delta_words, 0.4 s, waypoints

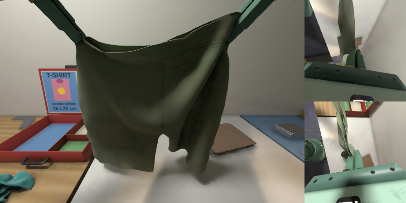R 162 -37 263, -42 82 38, -1 -42 91, 4. L -159 -35 263, 43 82 37, 1 -42 91, 4. Base. Head 0 24. Camera 487, 0 41 91, 100 0 0

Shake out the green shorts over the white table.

R up 1 near 2 tipaway 0 close 1 L up 1 near 2 tipaway 0 open 2 B399499500 E500502
